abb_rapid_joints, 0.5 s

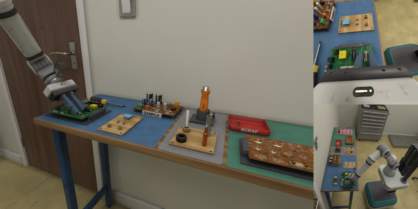R joints -18 36 108 -45 66 -36, 536 1 44, -7 -70 -71, -99 11 -1, 16. Torso joints 402. Base. Camera 11 -457 294, 91 26 -33, 28 -96 2
MoveAbsJ [-17.8,35.5,107.6,-44.9,66.4,-36.1], vmax, fine, tool0;
g_MoveTo 16.3;
Set_torso [402.1];
Set_base [0.0,0.0,0.0];

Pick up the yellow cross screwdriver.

MoveAbsJ [-18.9,38.3,94.5,-43.1,73.6,-43.0], vmax, fine, tool0;
g_MoveTo 46.3;
Set_base [0.2,0.0,0.0];
